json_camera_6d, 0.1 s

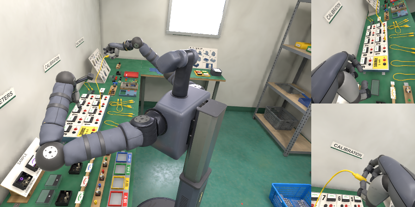R -315 -304 1313, -59 71 38, -77 -63 -2, 0, tips 18 37 105, 19 56 107, 6 45 63, -10 43 56, -22 42 51. L -387 10 1004, 9 81 58, 52 46 -72, 12, tips 17 -28 107, 18 -66 108, 6 -44 75, -10 -40 66, -22 -39 60. Base. Camera 902, 9 -87 -49
{"right": {"position": [-0.315, -0.304, 1.313], "rotation": [-0.227, 0.303, -0.926, -0.775, -0.632, -0.016], "gripper": 0.000, "thumb": [0.018, 0.037, 0.105], "index": [0.019, 0.056, 0.107], "middle": [0.006, 0.045, 0.063], "ring": [-0.010, 0.043, 0.056], "little": [-0.022, 0.042, 0.051]}, "left": {"position": [-0.387, 0.010, 1.004], "rotation": [0.851, -0.363, 0.379, 0.517, 0.456, -0.725], "gripper": 0.012, "thumb": [0.017, -0.028, 0.107], "index": [0.018, -0.066, 0.108], "middle": [0.006, -0.044, 0.075], "ring": [-0.010, -0.040, 0.066], "little": [-0.022, -0.039, 0.060]}, "base": [0.000, 0.000, 0.000]}

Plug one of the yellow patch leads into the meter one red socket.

{"right": {"position": [-0.314, -0.337, 1.274], "rotation": [-0.192, 0.303, -0.933, -0.751, -0.657, -0.059], "gripper": 0.000, "thumb": [0.021, 0.054, 0.094], "index": [0.023, 0.038, 0.094], "middle": [0.006, 0.044, 0.063], "ring": [-0.010, 0.043, 0.056], "little": [-0.022, 0.042, 0.051]}, "left": {"position": [-0.387, 0.010, 1.004], "rotation": [0.851, -0.363, 0.379, 0.517, 0.456, -0.725], "gripper": 0.012, "thumb": [0.017, -0.028, 0.107], "index": [0.018, -0.065, 0.108], "middle": [0.006, -0.044, 0.075], "ring": [-0.010, -0.040, 0.067], "little": [-0.022, -0.039, 0.060]}, "base": [0.000, 0.000, 0.000]}
